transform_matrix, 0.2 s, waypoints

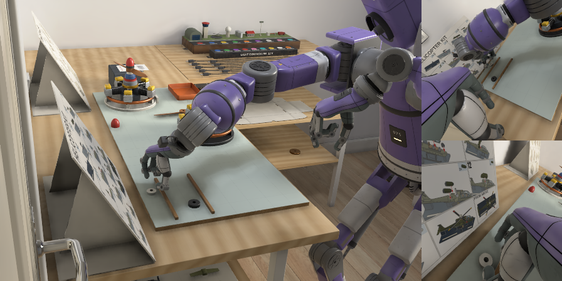R 716 -242 35, 20 -1 -98, -5 -100 0, 28, tips 16 18 107, 16 77 108, 6 43 74, -10 40 66. L 462 71 214, 0 0 -100, -65 76 0, 18, tips 15 -25 125, 15 -70 126, 6 -44 74, -10 -40 66. Base. Camera 1300 679 675, -58 -70 -43, -79 62 6
right matrix: 0.977 -0.053 0.205 0.716 -0.051 -0.999 -0.013 -0.242 0.205 0.002 -0.979 0.035; gripper: 0.028; thumb: 0.016 0.018 0.107; index: 0.016 0.077 0.108; middle: 0.006 0.043 0.074; ring: -0.010 0.040 0.066
left matrix: -0.760 -0.650 -0.002 0.462 -0.650 0.760 -0.002 0.071 0.002 0.000 -1.000 0.214; gripper: 0.018; thumb: 0.015 -0.025 0.125; index: 0.015 -0.070 0.126; middle: 0.006 -0.044 0.074; ring: -0.010 -0.040 0.066
base: 0.000 0.000 0.000

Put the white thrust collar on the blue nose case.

right matrix: 0.976 -0.050 0.211 0.722 -0.048 -0.999 -0.014 -0.240 0.212 0.004 -0.977 0.034; ring: -0.010 0.040 0.065
left matrix: -0.766 -0.643 -0.001 0.462 -0.643 0.766 -0.002 0.071 0.002 -0.001 -1.000 0.213; gripper: 0.017; middle: 0.006 -0.043 0.074; ring: -0.010 -0.040 0.065
